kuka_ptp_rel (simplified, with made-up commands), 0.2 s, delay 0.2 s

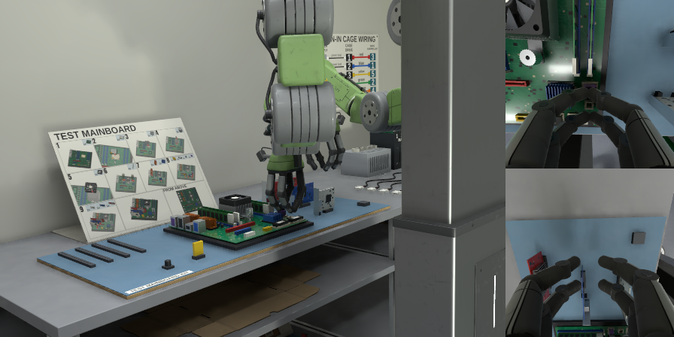R joints 20 -12 78 47 120 148 -82, 482 -346 979, 0 0 -100, -100 -2 0, 23, tips 19 -20 147, 18 19 147, -18 19 147, -18 -20 147. L joints -43 -13 76 40 134 128 -92, 401 -98 917, 0 0 -100, 2 -100 0, 0, tips 18 4 147, 18 -9 147, -18 -6 146, -18 7 146. Torso joints 762. Base. Camera -613 968 1258, 72 -68 -16, -69 -72 -4

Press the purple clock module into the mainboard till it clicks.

R: PTP_REL {A1 -0.02, A2 0.19, A3 -0.11, A4 -0.12, A5 0.02, A6 -0.03, A7 0.04}
R: GRIP(22.7)
L: PTP_REL {A1 -0.04, A2 -0.02, A3 -0.50, A4 0.17, A5 0.34, A6 -0.52, A7 0.37}
L: SET_index({index_x 0.0, index_y 1.1, index_z -0.1})
L: SET_middle({middle_x 0.0, middle_y 1.4, middle_z -0.2})
L: SET_ring({ring_x 0.0, ring_y -1.4, ring_z -0.2})
